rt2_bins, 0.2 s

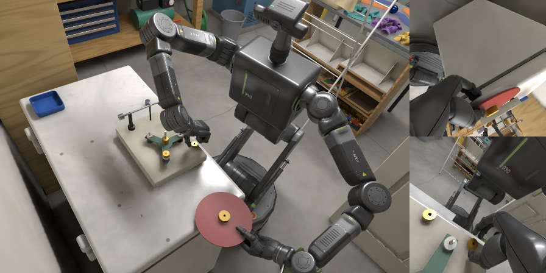R 363 -70 918, 0 0 -100, -98 19 0, 30, tips 15 24 125, 24 69 125, 6 69 125, -10 41 63, -21 39 58. L 491 254 856, 4 -97 24, -1 24 97, 10, tips 15 -35 124, 24 -60 125, 6 -60 125, -10 -43 56, -22 -41 51. Base. Camera 914 362 1756, -54 -38 -75, -67 74 10

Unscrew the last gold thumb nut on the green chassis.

0 130 128 150 128 128 113 174 128 128 128 128 128 128 128 128 128 128 128 129 128 128 129 128 128 128 128 128 128 255 128 128 128 128 128 128 128 128 128 128 128 128 128 128 128 128 128 128
